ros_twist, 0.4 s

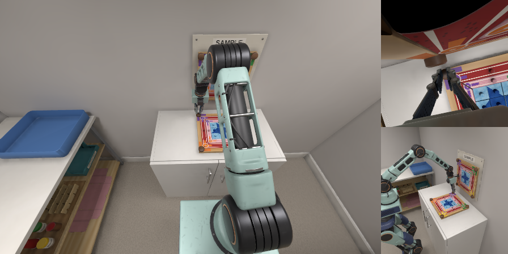R 673 65 856, 21 0 -98, 0 -100 0, 14. Base. Camera -7 133 1509, 64 -1 -77, -2 -100 0

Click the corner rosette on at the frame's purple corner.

twist: {linear: {x: -0.018, y: -0.002, z: 0.045}, angular: {x: 0.00, y: 0.00, z: 0.00}}
gripper: {position: 0.014}
cmd_vel: {linear: {x: 0.000, y: 0.000}, angular: {z: 0.000}}
